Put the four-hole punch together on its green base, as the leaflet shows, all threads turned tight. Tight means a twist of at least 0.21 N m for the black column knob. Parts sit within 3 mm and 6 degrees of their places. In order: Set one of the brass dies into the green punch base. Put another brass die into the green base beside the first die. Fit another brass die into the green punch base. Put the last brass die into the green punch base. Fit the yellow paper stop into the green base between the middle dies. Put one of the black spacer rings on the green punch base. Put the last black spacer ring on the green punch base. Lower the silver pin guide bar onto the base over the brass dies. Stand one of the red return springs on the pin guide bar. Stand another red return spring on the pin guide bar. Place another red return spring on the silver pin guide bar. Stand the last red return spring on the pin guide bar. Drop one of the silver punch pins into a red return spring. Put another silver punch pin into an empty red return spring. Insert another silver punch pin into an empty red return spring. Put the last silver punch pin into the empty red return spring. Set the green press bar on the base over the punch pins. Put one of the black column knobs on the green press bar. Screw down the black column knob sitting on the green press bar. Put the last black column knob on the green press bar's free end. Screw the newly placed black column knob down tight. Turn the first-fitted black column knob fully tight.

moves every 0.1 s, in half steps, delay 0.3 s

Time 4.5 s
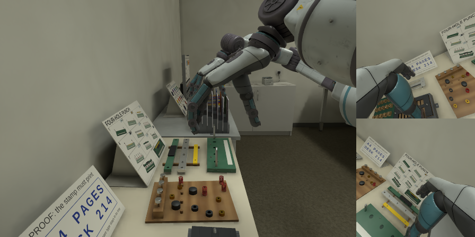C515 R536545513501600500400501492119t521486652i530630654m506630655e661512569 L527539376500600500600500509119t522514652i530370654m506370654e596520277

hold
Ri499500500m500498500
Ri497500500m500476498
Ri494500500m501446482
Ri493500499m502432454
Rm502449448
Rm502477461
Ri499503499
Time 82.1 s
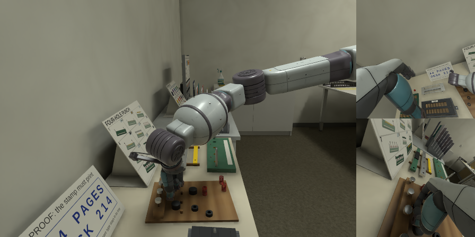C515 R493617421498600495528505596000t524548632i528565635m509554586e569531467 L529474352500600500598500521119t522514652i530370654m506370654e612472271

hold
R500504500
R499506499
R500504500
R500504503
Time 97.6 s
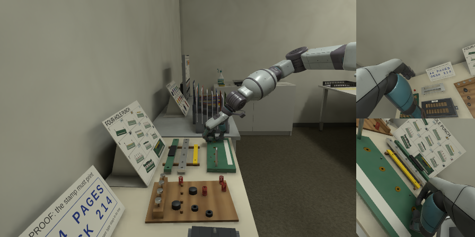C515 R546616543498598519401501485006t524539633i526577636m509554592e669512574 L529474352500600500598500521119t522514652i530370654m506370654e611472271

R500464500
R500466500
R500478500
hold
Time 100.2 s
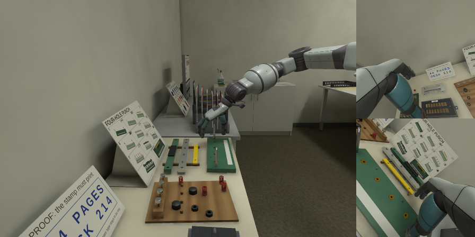C515 R545603541498598518401501486098t522500654i533617654m509621654e672511575 L529474352500600500598500521119t522514652i530370654m506370654e611472271

R480494475496504502500t500510500i500489500m500489500
R478494474496506502500t500509500i500489500m500489500
R478494474496506502500t500508500i500489500m500489500e469492495
R478496474496504502500t500508500i500489500m500489500e469490495
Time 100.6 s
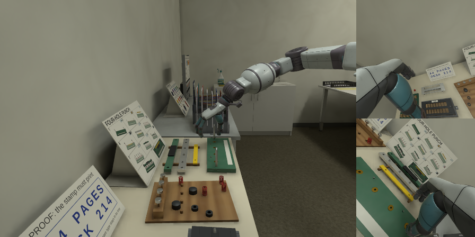C515 R540601535498599515400499490073t521512654i533604655m509607655e667511574 L529474352500600499598500521119t522514652i530370654m506370654e611472271

R477494472496504502500t500509500i500489500m500489500e469490495
R480498472496506502500t500510500i500495500m500489500
R477496472494506503500t500510500i500495500m500495500
R478498474496504502500t500504500m500495500
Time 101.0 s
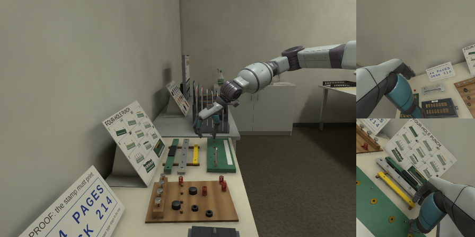C515 R535600530497599512400498494049t521522654i533590655m509593655e661510573 L529474352500600500598500521119t522514652i530370654m506370654e612471271

R478498474496504502500t500504500
R480498472496506502500t501503499i500498499m500496499
R478498474494506503500t500502500i500499500m500499500
R478498474494504503500
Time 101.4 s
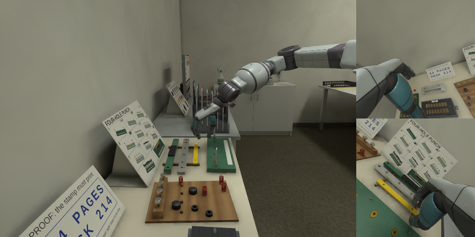C515 R530600524497600509400497498030t521533654i533583655m509584655e655509572 L529474352500600500598500521119t522514652i530370654m506370654e612472271

R478498474496504502500
R478500474496506502500
R478502474496506502500
R478504474496506502500
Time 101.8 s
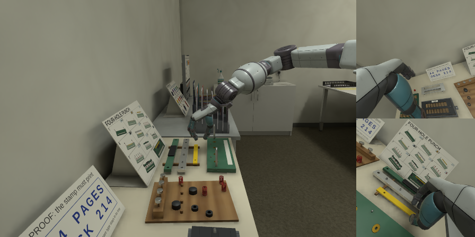C515 R526599518495600505400495502026t521535653i533581655m509581655e649508570 L529474351500600499598500521119t522514652i530370654m506370654e612472271

R478504474497504503500
R480508475497504503500e470494488
R487516482497504503500
R493522490
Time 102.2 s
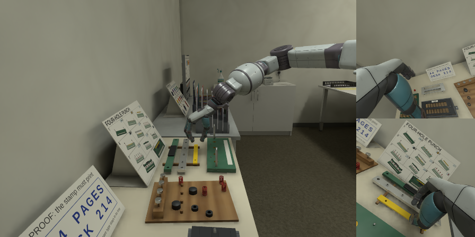C515 R521600512495600503400495506026t521534654i533581655m509582655e643508568 L529474352500600499598500521119t522514652i530370654m506370654e612472271

R498518496
R499506499
hold
hold
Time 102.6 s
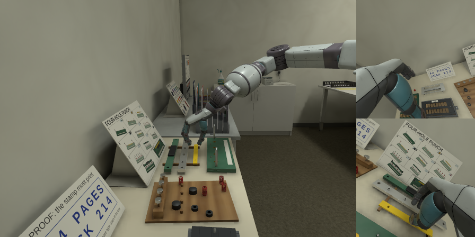C515 R518603508493600501401493509026t521535654i533581655m509582655e638508566 L529474351500600500598500521119t522514652i530370654m506370654e611472271

R501488501t500503500i500498500m500498500
R499478501t500506500i500495500m500495500
R489480503499500499500t500506500i500495500m500494500
R480490503498500496500t500506500i500494500m500494500
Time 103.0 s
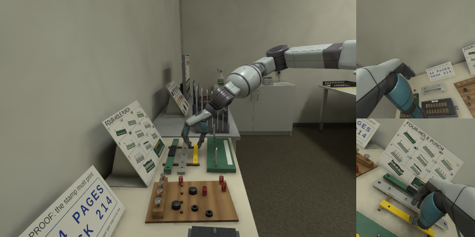C515 R518603508493600501401493509026t521535654i533581655m509582655e637508565 L529474352500600500598500521119t522514652i530370654m506370654e611472271

R473502505t500506500i500494500m500494500
R472510503501500496500t500506500i500494500m500494500
R473516505500500494500t500506500i500494500m500494500
R475514503t500506500i500494500m500494500
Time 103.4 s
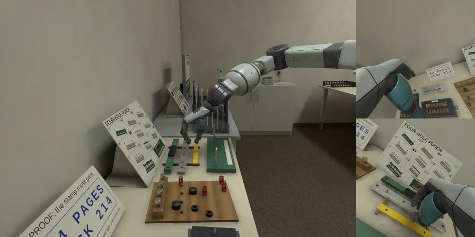C515 R515600509495600500401495509013t521541654i533575655m509575655e637508565 L529474352500600500598500521119t522514652i530370654m506370654e612472271

R476516505500500497500t500506500i500494500m500494500
R477518503500500497500t500504499i500497499m500498499
R479522505500500497500t500509497i499495498m500495498
R483524503500500497500t500509497i499495498m500495498e479498488
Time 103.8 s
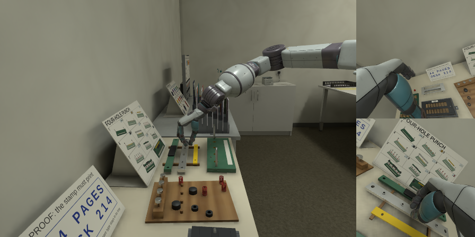C515 R510603510498600500400498509000t522548654i533568655m509568655e631508563 L529474352500600499598500521119t522514652i530370654m506370654e611472271

R489526503t501512496i499494498m499494498e479500488
R493524502t500504499i500497499m500498499
R500518500t500502500i500499500m500499500
hold
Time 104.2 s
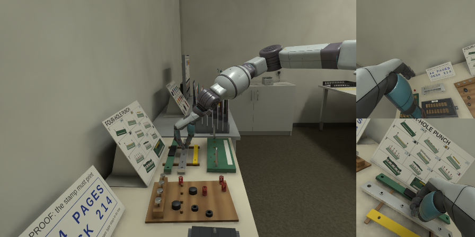C515 R506608511500600500400500509000t521552653i533565654m509564654e626508560 L529474352500600499598500521119t522514652i530370654m506370654e611472271

Rt500504499i499498500
Rt500502499i500498499
Rt500501499m500499499
hold
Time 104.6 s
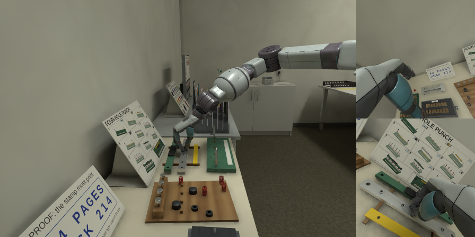C515 R505610511500600500400500509000t521552654i534565655m509565655e624509559 L529474352500600500598500521119t522514652i530370654m506370654e611472271

R500504500t500502499i499499500
R500508500t500504499i499498500m500498499
R500510500t500507498i499497499m499497499
R500512500t501510497i499495498m499495498
Rt501510497
Rt502510497
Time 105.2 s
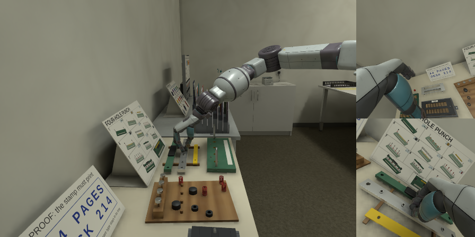C515 R505611511500600500400500509000t521551653i534565655m509565654e624509559 L529474351500600500598500521119t522514652i530370654m506370654e611472271

hold
R499510501t501509497m500496498
R493510502t501508497
R487510502
R486510503
R486510503t502511497
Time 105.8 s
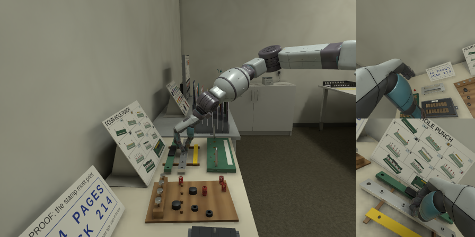C515 R506611511500600500400500509000t521552653i534563654m509564654e624509559 L529474351500600500598500521119t522514652i530370654m506370654e611472271

R486510503t501512496i499495498m499495497
R489512503t502511496i499496498m499496498
R492512503t501507497i499497499m499497499
Rt502509497i499496499m499497499
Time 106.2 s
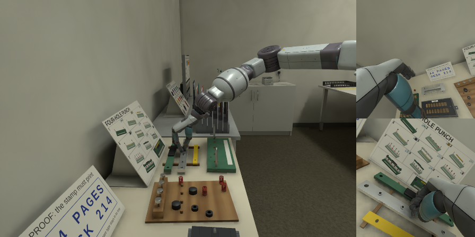C515 R503611511500600500400500509000t521552653i534563654m509564654e622509558 L529474351500600500598500521119t522514652i530370654m506370654e611472271

Rt502512495i498495498m499495497
Rm499495497
Ri499495498
R500510503i499495498
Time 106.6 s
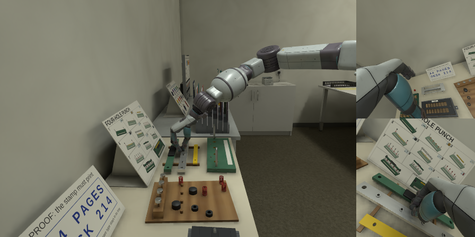C515 R501611511500600500400500509000t521552653i534563654m508564654e621509557 L529474351500600500598500521119t522514652i530370654m506370654e611472271

R499498501t502511496i499496498m500497498
R499488501t501502498i500502500m500503500
R507474501t500488500i502511501m500512501
R531462499t500480501i501516501m501519502
R556456496500500503500t500481502i501515501
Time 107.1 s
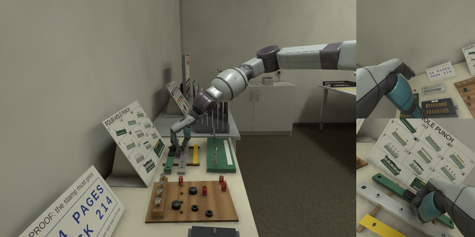C515 R501610511500600500400500509000t521553652i534564654m508563653e621509557 L529474351500600500598500521119t522514652i530370654m506370654e611472271

R576468496500498503500i499510500m501509500
R579488496500498503500e567500534
R555512497t500499500e541498520
R524526498e511502505
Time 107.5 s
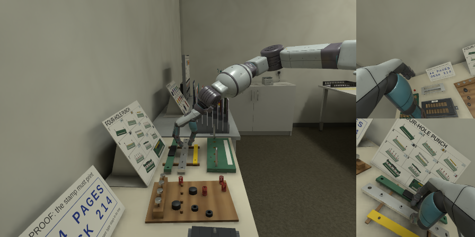C515 R509603510498600500400498509024t521536653i535579655m508581655e628508561 L529474351500600500598500521119t522514652i530370654m506370654e611472271

R506522500
Rt500501500i499499500m500499500
R500500500500500500500
hold
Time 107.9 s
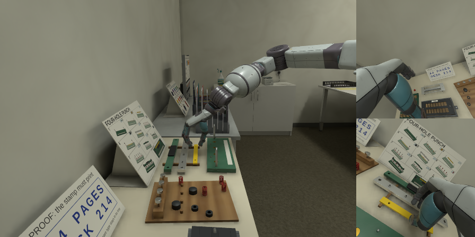C515 R519605510497600500400497508028t521534653i534582655m509582654e637508565 L529474352500600500598500521119t522514652i530370654m506370654e611472271

hold
R500490500t500501500i500498500m500498500
R497480500t500504500i500495500m500495500
R489478500i500495500
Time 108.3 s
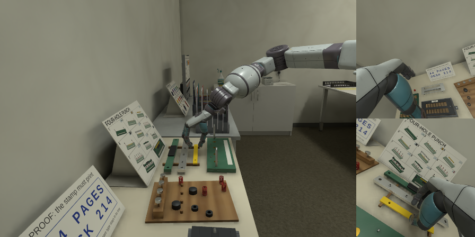C515 R519605510497600500400497508026t521534653i533581655m509581654e637508565 L529474352500600500598500521119t522514652i530370654m506370654e611472271

R480486500t500504500i500494500m500495500
R475496501500500497500t500503500i500494500m500495500
R472506503t500503500i500494500m500495500
R470512502t500503500i500494500m500495500
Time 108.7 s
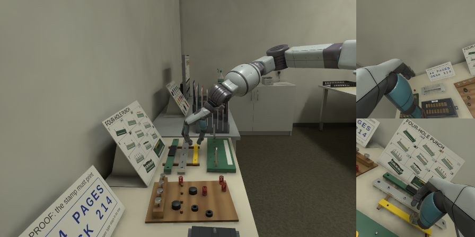C515 R518602510497600500400497508019t522538653i533577655m509577654e637508566 L529474352500600500598500521119t522514652i530370654m506370654e611472271

R472512501t500504500i500494500m500495500
R473512502500500500500i500494500m500495500
R475514501t499504500m500495500
R479520502501500499500t499504500m500496500
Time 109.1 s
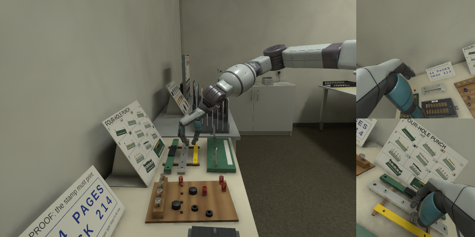C515 R512603510499600500400499508009t522541653i533570655m509571655e632508563 L529474352500600499598500521119t522514652i530370654m506370654e611472271

R482524502t500504500e479500488
R487526502500500500500t500504501e484500490
R493522502t500504500
R500516500t500504500
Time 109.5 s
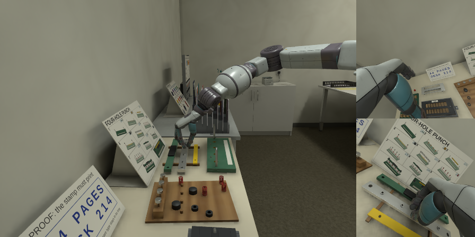C515 R507606511500600501400500508000t521546653i533565655m509566655e627508561 L529474352500600499598500521119t522514652i530370654m506370654e611472271

Rt500504498i500498499m500498499
Rt501508497i499495498m500495498
Rt501512496i499494497m500494497
Rt501506498i499497499m500497499
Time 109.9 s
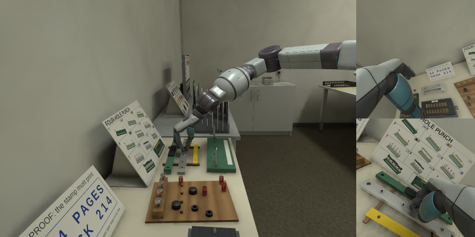C515 R506610511500600501400500508000t521550653i533565655m509565655e625509559 L529474352500600500598500521119t522514652i530370654m506370654e612472271

R500504500t500501500i500499500m500499500
R500508500
R500510500
R500512500t501504499i499498499m500498499
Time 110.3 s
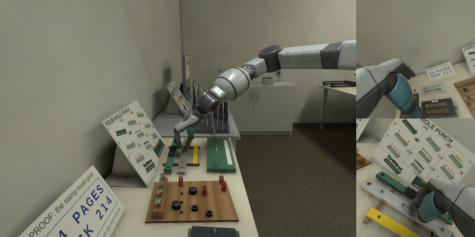C515 R506610511500600501400500508000t522551653i534564654m509563654e625509559 L529474352500600500598500521119t522514652i530370654m506370654e612472271

Rt501509497i499496498m499496498
Rt502512496i498494498m499494497
Ri498494498
hold
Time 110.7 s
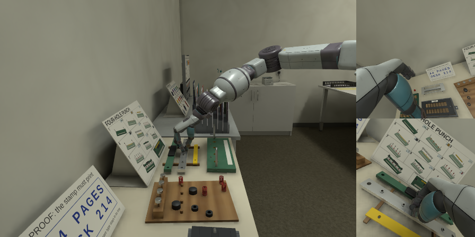C515 R506611511499600500400499508000t521551653i534563654m509563654e624509559 L529474351500600500598500521119t522514652i530370654m506370654e612472271

R493512502
R489510503
R486510503
R485510505
R486510503
